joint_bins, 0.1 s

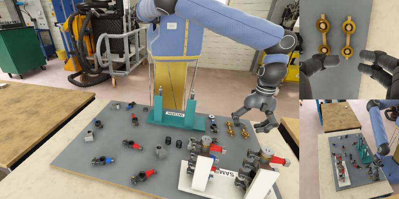R joints 99 -7 -116 69 -67 17 94, 821 225 61, 0 0 -100, 28 96 0, 37, tips 0 -30 159, 15 29 160, -15 29 160. Torso joints 689. Base. Camera 1342 -215 525, -86 0 -51, 1 100 -1

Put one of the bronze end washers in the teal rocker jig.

126 129 128 129 129 126 129 61 128 128 128 128 128 128 128 128 128 128 128 128 128
